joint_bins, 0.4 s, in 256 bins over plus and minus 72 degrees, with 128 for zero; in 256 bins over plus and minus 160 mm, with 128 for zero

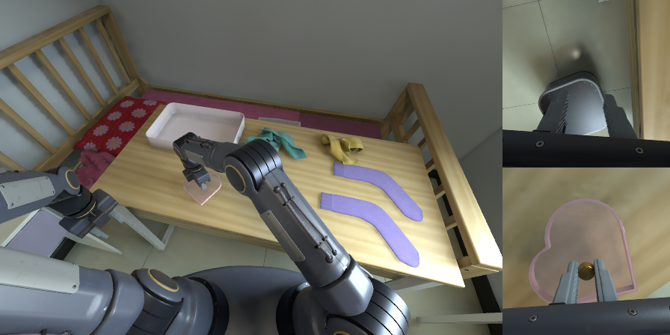R joints -46 82 -8 50 -8 62 -81, 483 214 53, 1 0 -100, -77 -63 -1, 18. L joints 57 1 17 123 -22 44 -143, 262 419 161, 0 0 -100, 89 -46 0, 43. Torso joints 542. Base. Camera 47 6 748, 60 2 -80, 3 -100 0

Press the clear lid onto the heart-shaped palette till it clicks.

131 102 121 174 128 105 132 21 128 128 128 128 128 128 128 99 128 128 128 128
